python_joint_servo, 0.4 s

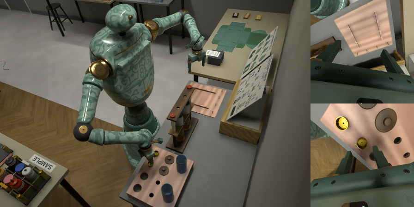R joints 48 63 -75 105 -141 83 133, 377 -339 134, -1 0 -100, 92 -39 -1, 51. L joints 65 81 -72 130 111 -102 -128, 329 349 296, 0 0 -100, 48 87 0, 100. Torso joints 397. Base. Camera 866 -772 1234, -46 53 -72, 82 56 -11
right.servo_j([0.841, 1.096, -1.310, 1.830, -2.462, 1.454, 2.328])
right.gripper.move(0.051)
left.servo_j([1.136, 1.410, -1.264, 2.268, 1.932, -1.775, -2.242])
left.gripper.move(0.100)
torso.move(0.397)
base.move(0.000, 0.000, 0.000)

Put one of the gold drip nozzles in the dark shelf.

right.servo_j([0.817, 1.051, -1.351, 1.753, -2.468, 1.366, 2.356])
left.servo_j([1.136, 1.408, -1.265, 2.267, 1.931, -1.777, -2.240])
